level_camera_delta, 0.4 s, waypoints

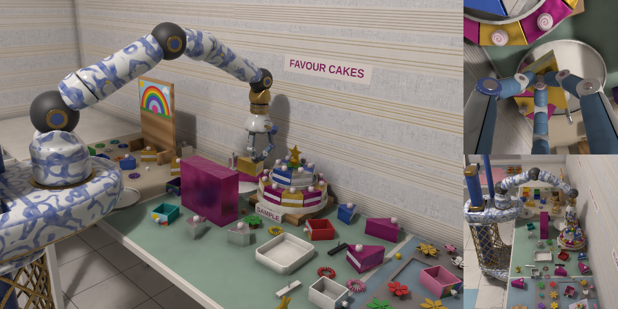R 93 486 1245, 0 100 -3, -100 0 4, 12, tips 0 -15 146, 12 7 146, -12 7 146. Base. Camera 1391, 1 36 93, 100 -2 0

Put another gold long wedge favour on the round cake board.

R501533502500500500488t500508496i489494494m510494494 B500500500
